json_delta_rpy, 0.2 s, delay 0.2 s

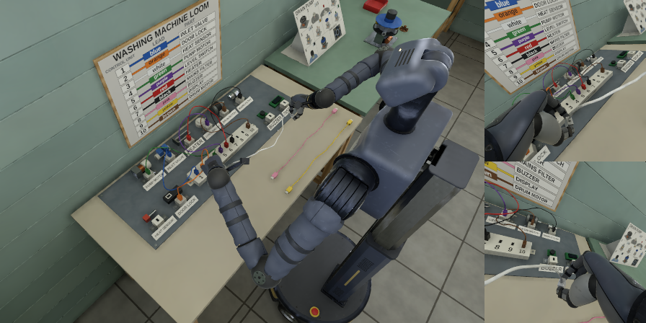R 447 -215 160, 10 7 -99, 89 -44 5, 5, tips 15 33 124, 15 61 126, 7 45 62, -10 43 56, -22 42 51. L 489 202 158, -2 -32 -95, -92 37 -11, 6, tips 15 -32 125, 16 -60 126, 7 -45 63, -10 -43 56, -22 -42 51. Base. Camera 12 712 1194, 35 -47 -81, -78 -63 3

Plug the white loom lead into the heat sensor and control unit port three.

{"right": {"rotation": {"roll": 0.1, "pitch": -0.1, "yaw": 0.2}, "grip": 0.00}, "left": {"position": {"x": -0.1, "y": 0.4, "z": -0.1}, "grip": 0.00}, "base": {"forward": 22.5, "left": 0.9, "turn_left": 4.7}}
